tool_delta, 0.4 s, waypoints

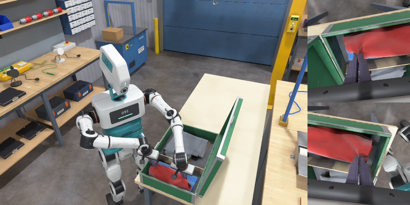R -42 1171 993, 22 95 23, -88 9 46, 5. L 141 1172 896, 14 94 31, -89 -2 46, 4. Base. Camera 1319, -2 57 82, 100 4 0

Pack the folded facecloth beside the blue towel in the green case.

R503501509500500500499 L503500509500500500496 B500500500
